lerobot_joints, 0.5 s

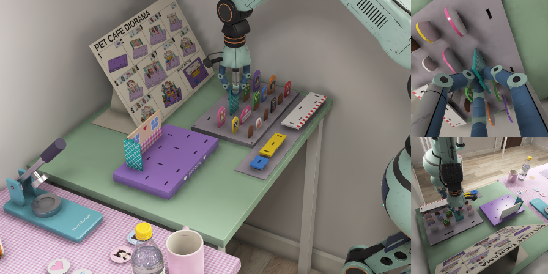R joints 21 39 85 5 47 43, 511 -206 76, 1 0 -100, 38 -93 0, 2, tips 0 -8 146, 10 6 147, -7 3 146. Torso joints 240. Base. Camera 16 1254 981, 31 -76 -57, -93 -35 -4
{"j1.pos": 21.2, "j2.pos": 38.6, "j3.pos": 85.4, "j4.pos": 5.0, "j5.pos": 47.1, "j6.pos": 43.5, "grip.pos": 1, "thumb_x.pos": 0.0, "thumb_y.pos": -7.8, "thumb_z.pos": 146.2, "index_x.pos": 9.8, "index_y.pos": 6.0, "index_z.pos": 146.5, "middle_x.pos": -6.6, "middle_y.pos": 2.7, "middle_z.pos": 145.8, "t1.pos": 240.0, "forward.pos": 0.0, "left.pos": 0.0, "turn_left.pos": 0.0}

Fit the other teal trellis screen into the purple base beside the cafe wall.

{"j1.pos": 21.3, "j2.pos": 37.9, "j3.pos": 85.3, "j4.pos": 5.0, "j5.pos": 47.9, "j6.pos": 43.5, "grip.pos": 16, "thumb_x.pos": 0.0, "thumb_y.pos": 13.7, "thumb_z.pos": 131.8, "index_x.pos": -17.9, "index_y.pos": -10.6, "index_z.pos": 124.0, "middle_x.pos": 21.4, "middle_y.pos": -12.1, "middle_z.pos": 123.3, "t1.pos": 240.0, "forward.pos": 0.0, "left.pos": 0.0, "turn_left.pos": 0.0}
